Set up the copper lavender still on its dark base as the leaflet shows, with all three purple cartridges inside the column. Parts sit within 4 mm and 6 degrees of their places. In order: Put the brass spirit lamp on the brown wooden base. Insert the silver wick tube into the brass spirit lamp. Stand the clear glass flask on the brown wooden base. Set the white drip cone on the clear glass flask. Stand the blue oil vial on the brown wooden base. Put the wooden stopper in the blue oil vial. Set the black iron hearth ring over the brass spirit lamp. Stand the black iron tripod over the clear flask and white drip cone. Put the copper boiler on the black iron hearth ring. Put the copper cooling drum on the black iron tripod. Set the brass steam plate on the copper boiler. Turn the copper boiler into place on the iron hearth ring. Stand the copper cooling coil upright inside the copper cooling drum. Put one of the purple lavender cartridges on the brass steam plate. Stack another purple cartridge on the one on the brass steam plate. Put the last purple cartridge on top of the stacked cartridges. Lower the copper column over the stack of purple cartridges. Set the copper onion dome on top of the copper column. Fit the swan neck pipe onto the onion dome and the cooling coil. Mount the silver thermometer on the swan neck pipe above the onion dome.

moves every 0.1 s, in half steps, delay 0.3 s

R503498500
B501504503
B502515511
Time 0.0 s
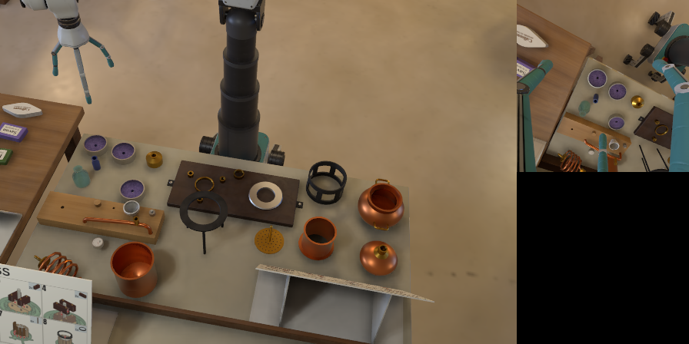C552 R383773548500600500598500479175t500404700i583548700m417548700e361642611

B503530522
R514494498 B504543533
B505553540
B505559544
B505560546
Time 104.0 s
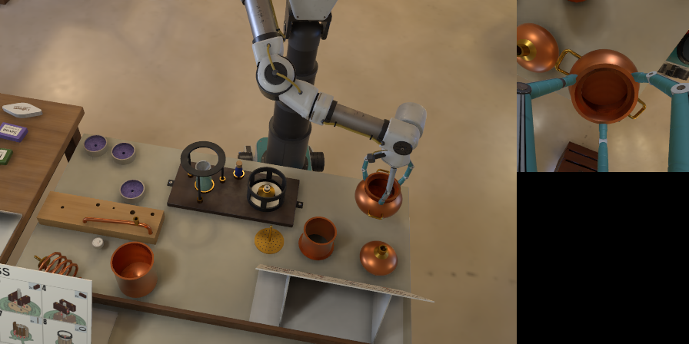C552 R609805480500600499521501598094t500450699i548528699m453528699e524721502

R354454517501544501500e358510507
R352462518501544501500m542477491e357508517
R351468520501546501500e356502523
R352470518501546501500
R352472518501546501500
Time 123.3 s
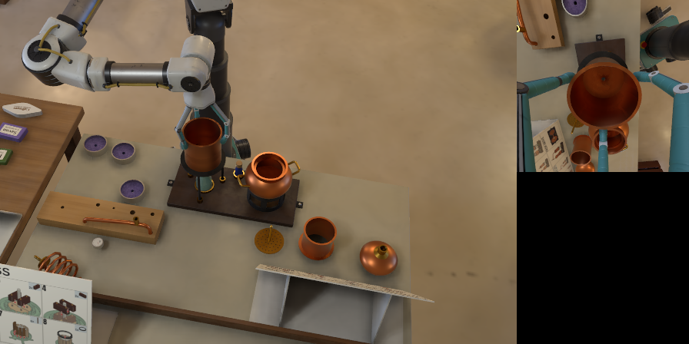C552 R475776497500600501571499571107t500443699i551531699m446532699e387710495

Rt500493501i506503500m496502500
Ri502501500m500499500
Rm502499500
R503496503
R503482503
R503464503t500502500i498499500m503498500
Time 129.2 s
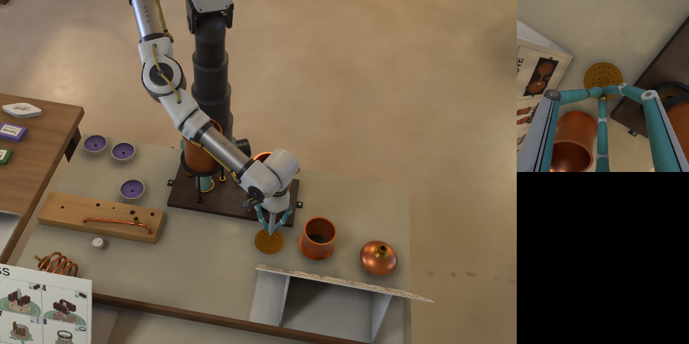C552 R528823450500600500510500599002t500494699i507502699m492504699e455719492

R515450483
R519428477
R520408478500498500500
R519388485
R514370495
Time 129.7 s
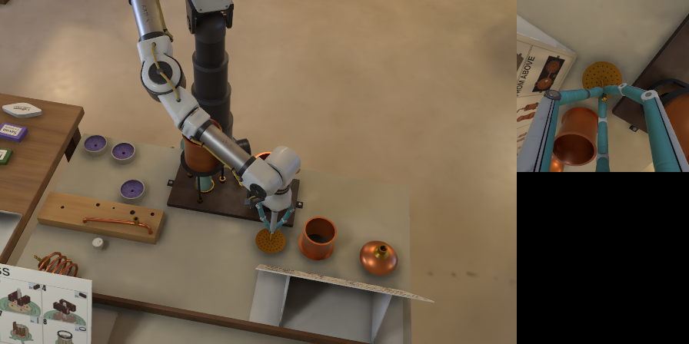C552 R529817448500600500510500599001t500494698i507503699m492504700e455717491

R510358507500498500500t500514495i477491490
R505354523
R499358542500496500500
R492366562
R488384586
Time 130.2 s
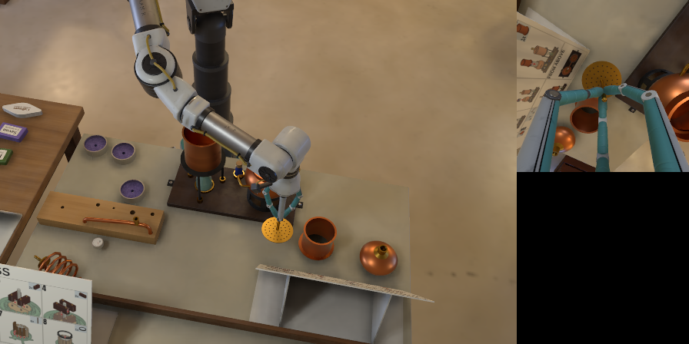C552 R532794446501600499509501600001t500495698i506503699m492504700e453707486

R483410610501498501500
R479440627501498501500
R478464634t500513495m524489489e463514499
R478480631503496503500
R479490618
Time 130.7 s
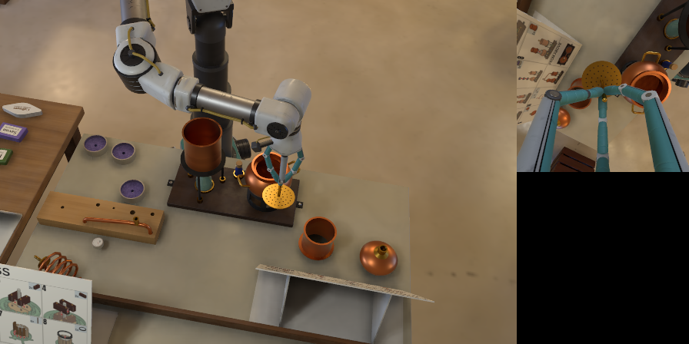C552 R531771460501600499508501600001t500495698i506504699m492504700e444699481

R483492601501498501500
R486494582
R491496561
hold
Ri477491490
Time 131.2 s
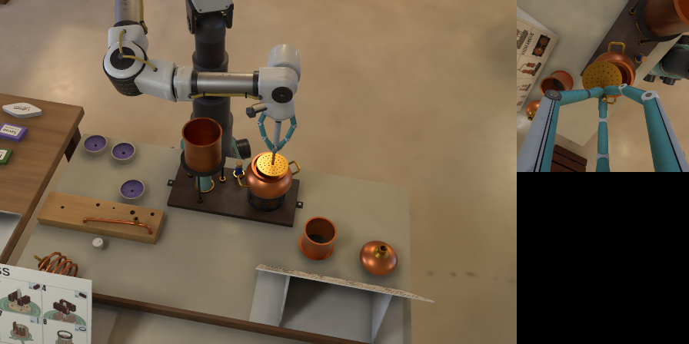C552 R526768485500600499506501600001t500495698i506504699m492505700e437702481

hold
hold
hold
R501514501504500499500
R500532500507500499500
R500546497510500499500t500512495i476492490m525489488
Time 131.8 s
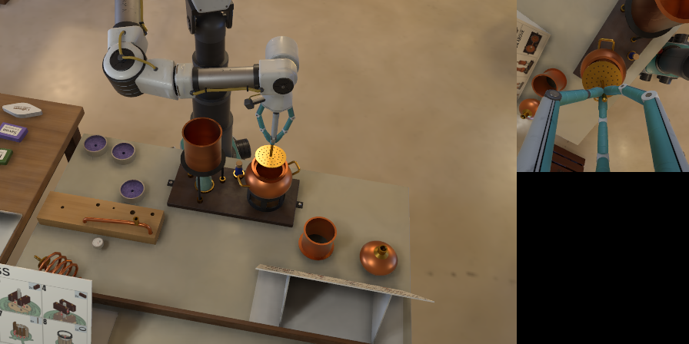C552 R526768489500600499506501600001t500495698i506504699m492505700e437702481

R500550497511500498500
R500544500
R501536501
R501526501
R501520501
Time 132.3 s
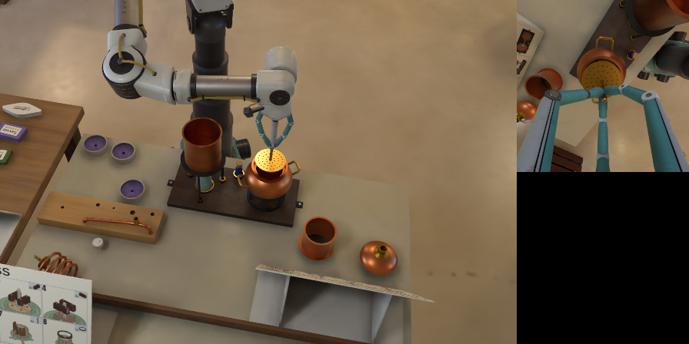C552 R526774489501600504506496600001t500495698i506504700m492505700e436706482

R501516501
R500514503
R500514503
R500514503
R501510501
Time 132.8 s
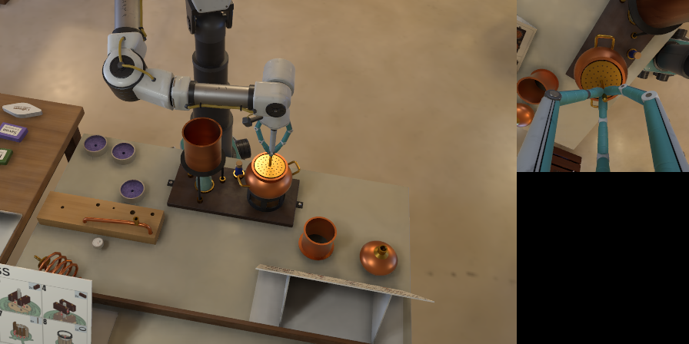C552 R526780488502600506506494600001t500495698i506504700m492505700e435709484

R503506503t499511496
hold
hold
Rt500506498i488496495m513494495
Rt500501500i500500501m500500501
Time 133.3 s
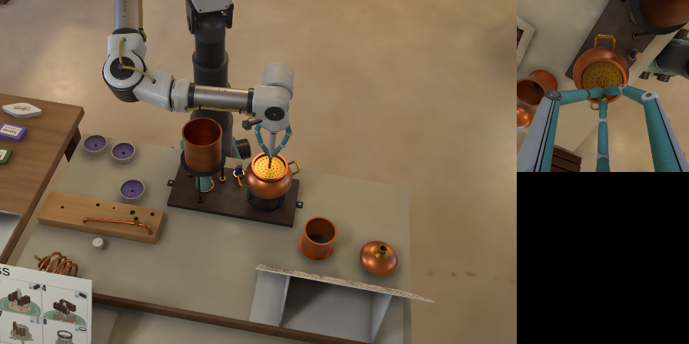C552 R525783488502600506506494600001t500495698i506504700m492505700e435710484

Rt500499500i501501500m499501500
Rt500499500i501501500m499501500
Rt500498499i501501499m499501499
Rt500497500i502501500m498501500
Rt500491501i507504500m494503500
R500498503t500486501i511506500m490506500
Rt500483501i514508500m487508500
Rt500482500i514508499m486508499
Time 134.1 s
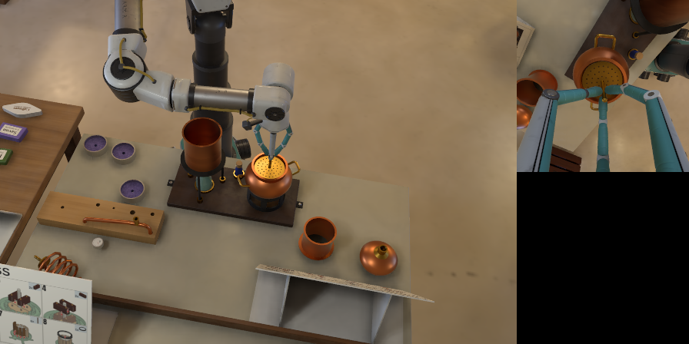C552 R526783489502600506506494600010t500491698i510506700m489507700e435710484

Rt500483500i515508500m485508500
Rt500483500i515508500m485508500
Rt500484500i515509500m485508500
Rt500484500i515509500m485509500
Rt500484500i515509500m485509500
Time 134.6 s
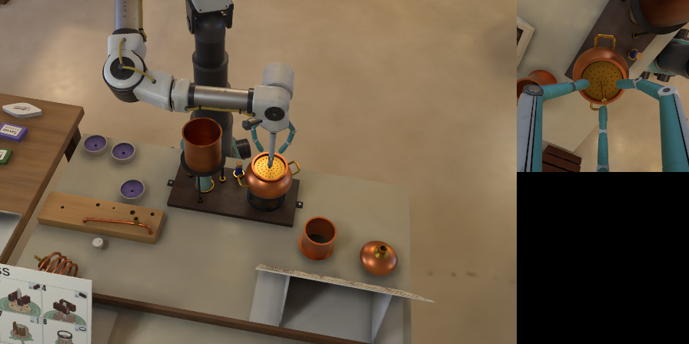C552 R525783489502600506506494600057t500465699i530517699m470517700e435710484

Rt500484500i514508500m485509500
hold
hold
Ri502501500
hold
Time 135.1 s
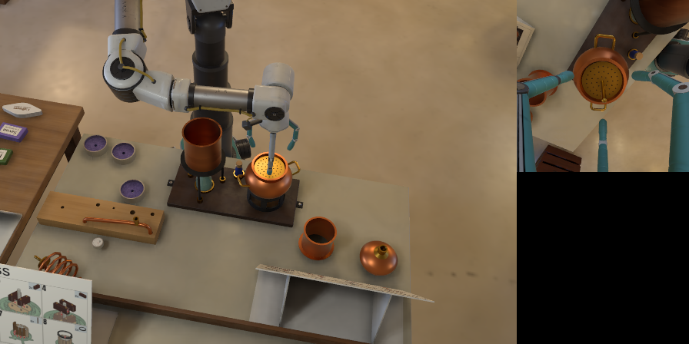C552 R525783489502600506506494600118t500434700i556533700m443533700e435710484

R501500501
R503502503
R503506503499500501500
R501506504
R501508504
R501508504497500500500
R501508504
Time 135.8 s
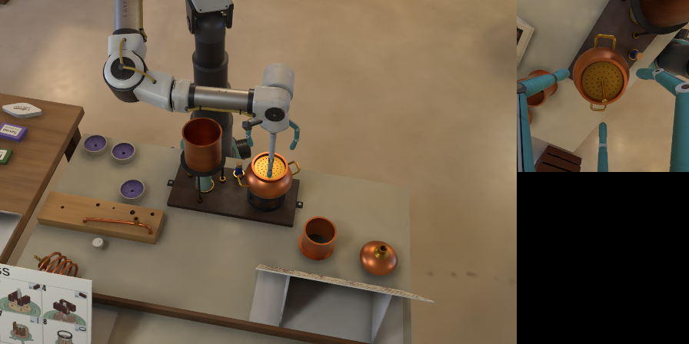C552 R526784489501600506506494600124t500432700i559534700m440534700e436710484

R501506504496498501500
R500506503
R501506501
R501508501497500500500
R503508503
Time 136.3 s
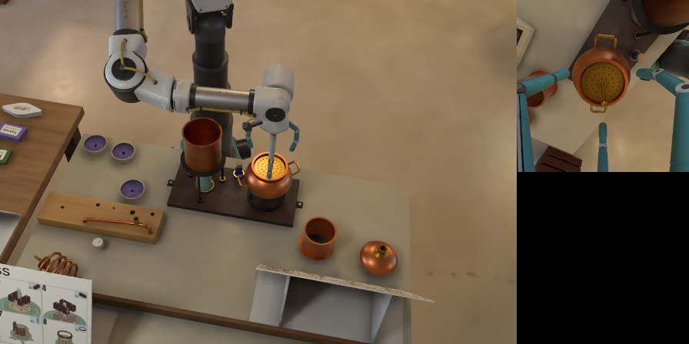C552 R525786489501600504505496600124t500432700i559534700m440534700e436711484

R501508504497500500500
R501506504
R501506504497500503500
R500506503
R501508501
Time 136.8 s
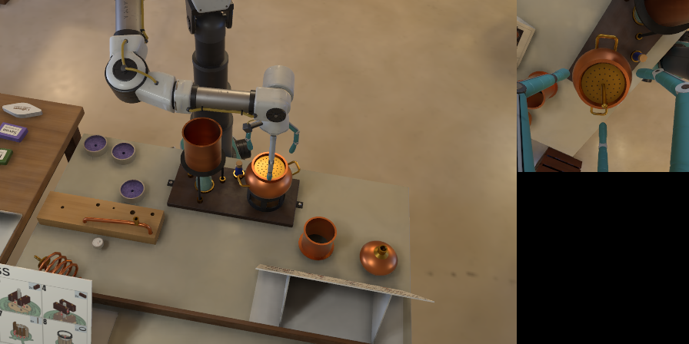C552 R526787489501600503505497600124t500432700i559534700m440534700e436712485

R501508501497500500500
R501508504497500500500
R501506504
R500510503
R501514501
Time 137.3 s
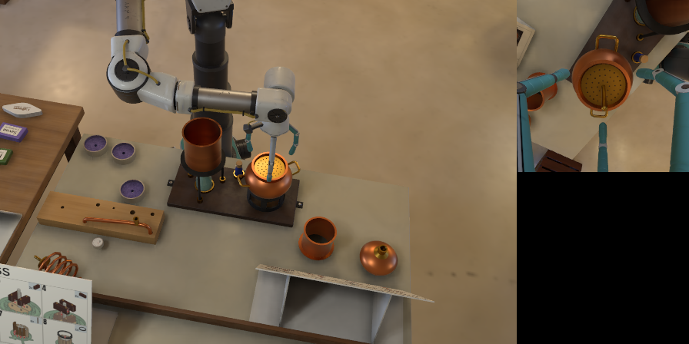C552 R526789489500600501505499600124t500432700i559534700m440534700e437712485

R501520501
R501522504
R501524504
R501524504
R501524501
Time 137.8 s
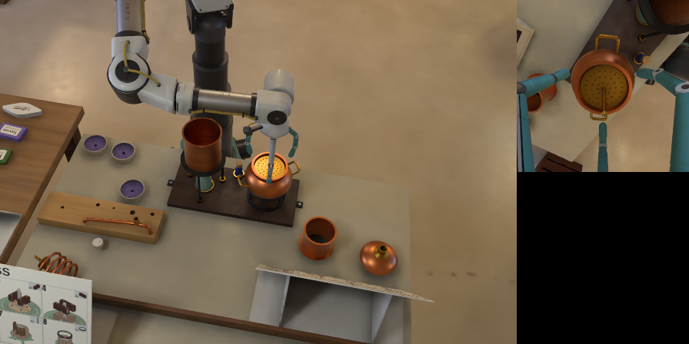C552 R526793489500600501505499600124t500432700i559534700m440534700e437713486

R501522501
R501518501
hold
hold
hold
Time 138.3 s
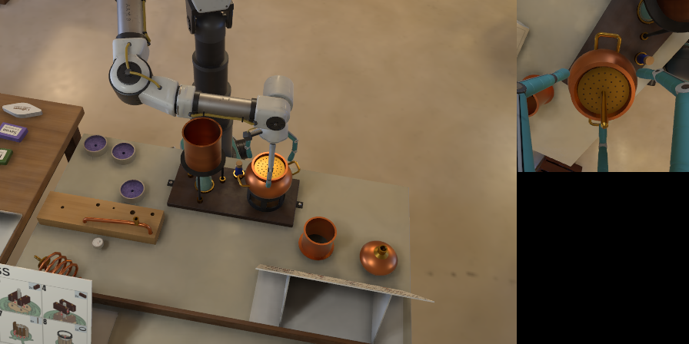C552 R526797489500600501505499600124t500432700i559534700m440534700e437716487

R500500503
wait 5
R501500501
hold
hold
hold
hold
R503496503t500502500i498499500m501499500
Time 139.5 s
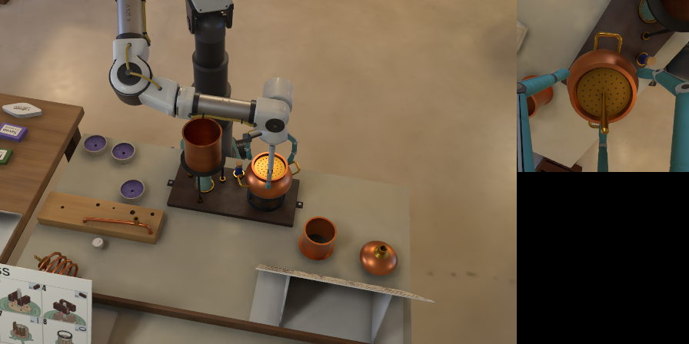C552 R525799489500600501505499600124t500432700i559534700m440534700e437716487

Rt500505500i497498500m503498500
Ri497498500
R501498501t500505500i496498500m503498500
Rt500505500i496498500m503498500
Rt500505500i496498500m503498500
Rt500505500i496498500m504498500
Rt500505500i496498500m504498500
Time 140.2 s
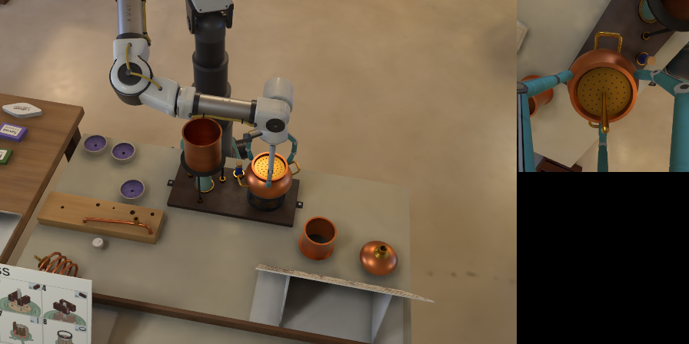C552 R526798489500600501505499600112t500440700i554531700m444532700e437716487

Rt500505500i496498500m504498500
Rt500500499i496498500m504498500
Rt500499500i496498500m504498500
Ri501500500m504498500
Rt500508500i493495499m507496499
Rt500521498i477487497m523487497
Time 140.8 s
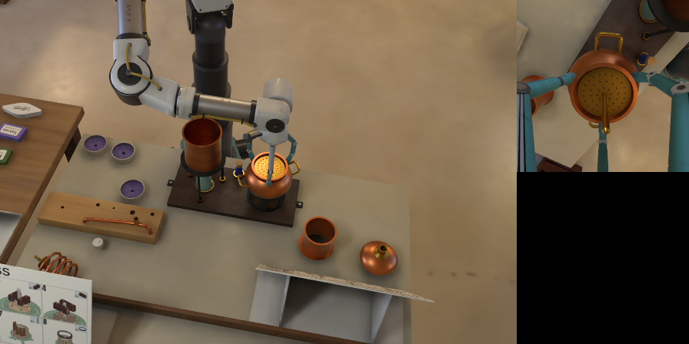C552 R526798489500600501505499600098t500445699i548528700m452528700e437716487

Rt500532495i462478493m537479493
Rt500533494i459476491m541476491
R501496504t500532495
R501492504497500500500m541474491
R501490504497498500500
R503490503497486500500
R501490501499472501500
R501492501500460500500
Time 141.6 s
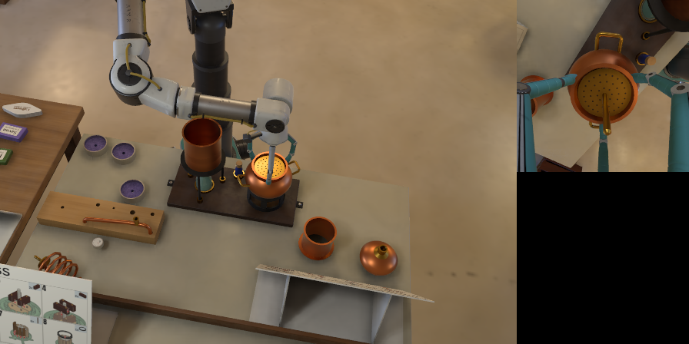C552 R526798489500600501505499600094t500449699i546528699m453529699e437716487

R501492501500454500500
R503494503500454500500
R503494503500454500500
R503494503500452500500
R501494504500452500500
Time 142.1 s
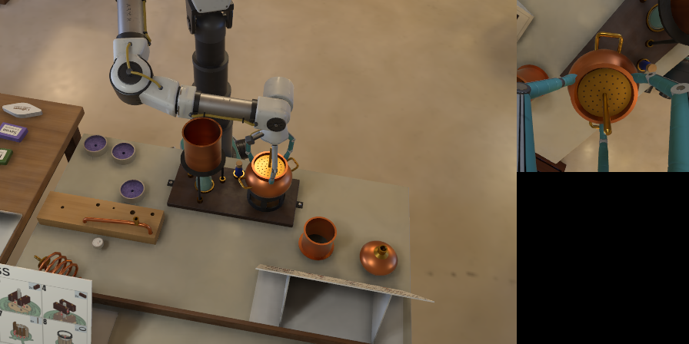C552 R526798489500600500487500599094t500449699i546528699m453529699e437714486

R501494504500452500500
R501494504500452500500i459476491
R501494501499452501500
R501494501499452501500
R501494504500454500500
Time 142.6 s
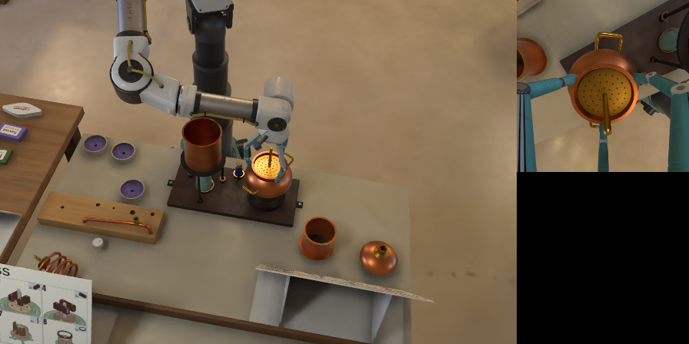C552 R526798489500600500456500590094t500449699i546528699m453529699e438712485

R501494504500454500500
R501494504500454500500
R500494503500454500500
R503498503500466500500
R501500501
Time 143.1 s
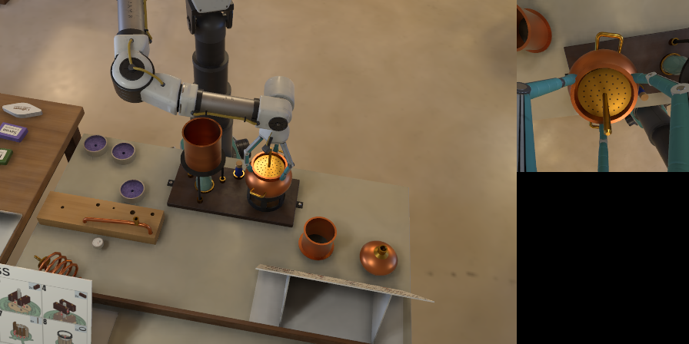C552 R526798489499600500430500571094t500449699i546528699m453529699e439710484

R500502503
R500502503t500530496i459477491m541475491
hold
hold
hold
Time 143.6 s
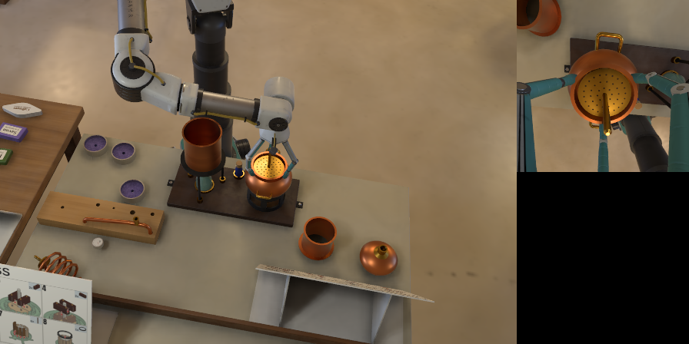C552 R526798489500600500416500555094t500449699i546528699m453529699e439709484

Rt500515499i479488498m521487498
Rt500501500i500500501m500500501
Rt500499500i501500500m499500500
Rt500499500i501501500m499501500
Rt500499500i501501500m499501500
Rt500498500i502501500m498501500
